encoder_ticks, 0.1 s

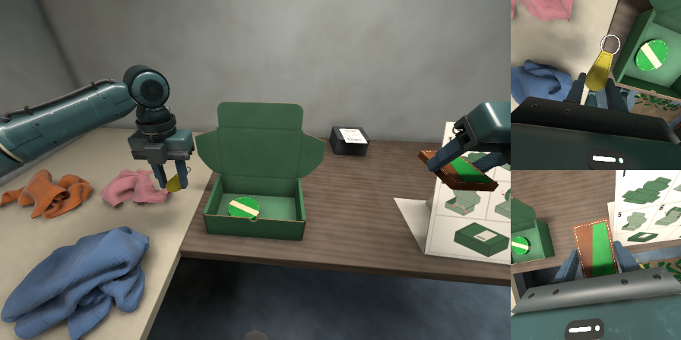R joints 130 78 -102 123 91 -91 49, 414 -339 249, 45 -3 -89, -8 -100 0, 63. L joints 89 38 -76 91 90 -103 51, 495 186 145, -2 0 -100, -3 -100 0, 36. Torso joints 309. Base. Head 0 36. Camera 117 0 453, 81 0 -59, 0 -100 0
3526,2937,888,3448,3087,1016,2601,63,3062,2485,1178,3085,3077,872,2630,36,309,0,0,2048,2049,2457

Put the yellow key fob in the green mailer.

3503,2926,878,3462,3066,1044,2627,61,3057,2414,1177,3064,3070,881,2674,31,310,0,0,2048,2050,2457
